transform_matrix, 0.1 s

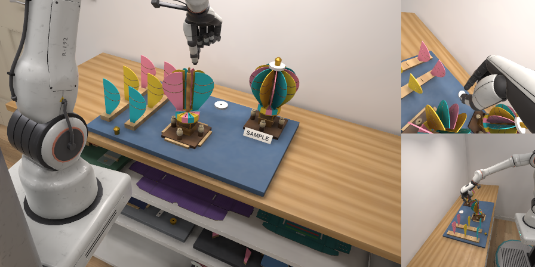R 664 -116 1113, 1 -5 -100, 99 12 0, 2, tips 22 49 176, 23 84 179, 9 61 105, -14 58 93, -30 55 84. Base. Camera -405 -441 1613, 78 21 -59, 30 -95 5
matrix: -0.124 0.992 0.007 0.664 0.991 0.124 -0.045 -0.116 -0.046 0.001 -0.999 1.113; gripper: 0.002; thumb: 0.022 0.049 0.176; index: 0.023 0.084 0.179; middle: 0.009 0.061 0.105; ring: -0.014 0.058 0.093; little: -0.030 0.055 0.084
base: 0.000 0.000 0.000

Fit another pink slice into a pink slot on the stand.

matrix: -0.019 1.000 0.010 0.683 0.997 0.020 -0.072 -0.088 -0.072 0.008 -0.997 1.100; gripper: 0.003; index: 0.022 0.085 0.179; middle: 0.009 0.062 0.105; ring: -0.014 0.057 0.094; little: -0.030 0.056 0.084
